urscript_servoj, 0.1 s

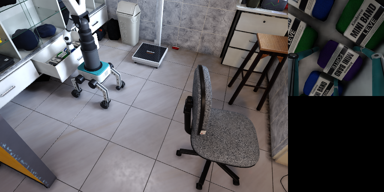R joints 46 14 -117 36 -97 31 37, 407 -129 289, 0 0 -100, -100 -3 0, 134, tips 0 -73 199, 64 37 199, -64 36 199. Torso joints 295. Base. Camera -1169 1222 1650, 29 -62 -73, -91 -42 0
servoj([0.8038, 0.2398, -2.0367, 0.6283, -1.7000, 0.5385, 0.6527])
rq_move(60)
set_thumb([0.000, -0.073, 0.199])
set_index([0.064, 0.037, 0.199])
set_middle([-0.064, 0.036, 0.199])
set_torso([0.295])
set_base([0.000, 0.000, 0.0000])

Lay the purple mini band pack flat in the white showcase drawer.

servoj([0.8729, 0.2866, -2.0811, 0.7714, -1.7663, 0.5613, 0.7825])
set_middle([-0.063, 0.036, 0.199])
